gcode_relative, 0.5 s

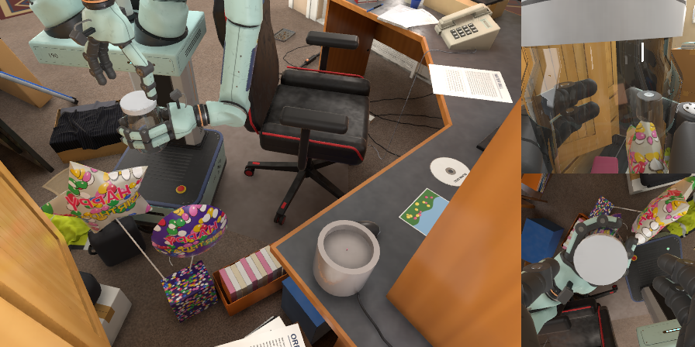R 479 262 330, 0 0 -100, -34 -94 0, 118, tips 0 -71 177, 15 69 178, -15 69 178. L 500 229 202, 44 -90 0, -90 -44 0, 29, tips 0 29 174, 15 -22 175, -15 -22 175. Camera 1096 691 780, -65 -12 -75, -18 98 -1

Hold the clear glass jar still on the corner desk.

T1 G91 G1 X-0.2 Y-0.2 Z38.9 A0.0 B0.0 C0.0 S120.3
T2 G91 G1 X-1.8 Y106.4 Z-15.9 A0.0 B0.2 C14.9 S13.4
